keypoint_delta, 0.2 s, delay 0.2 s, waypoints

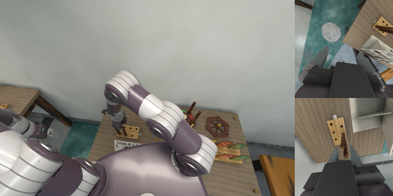R -169 784 317, -1 100 1, -17 1 -99, 38. L -478 613 173, 1 100 -1, 98 -1 21, 94. Base. Camera 1019, 0 83 56, 100 0 0

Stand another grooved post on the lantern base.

R502524502 L502500499498500503498499503 B501500500
